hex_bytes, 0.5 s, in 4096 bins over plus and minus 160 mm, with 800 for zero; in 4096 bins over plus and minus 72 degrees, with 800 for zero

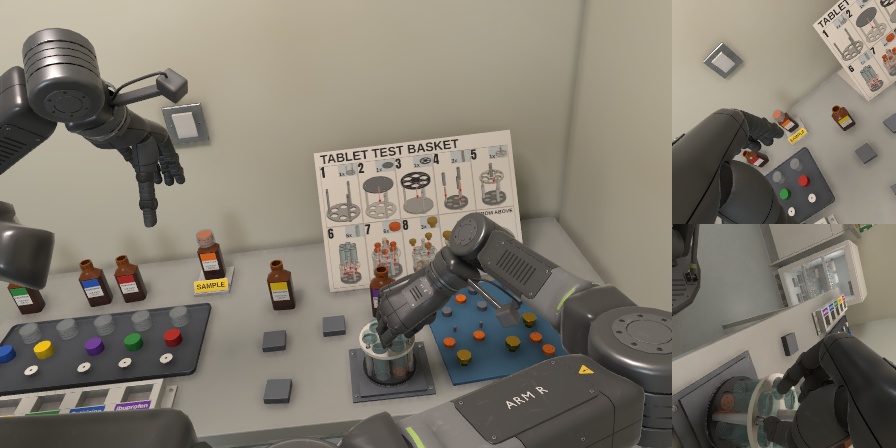R 32 617 651, -20 90 39, -89 -1 -45, 13, tips 14 26 124, 16 66 125, 7 43 71, -10 40 63, -21 39 56. L -272 314 642, 0 100 0, -2 0 -100, 96, tips 15 12 123, 21 -106 124, 4 -106 125, -13 -107 122, -28 -104 102. Base. Camera 721, -6 51 86, 99 11 0

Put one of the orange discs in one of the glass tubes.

7CE7FE7A5800800800D598008008007F980F7FB800800800800800800800800800800800800800800800000800800800800800800800800800800800800800800800800800800
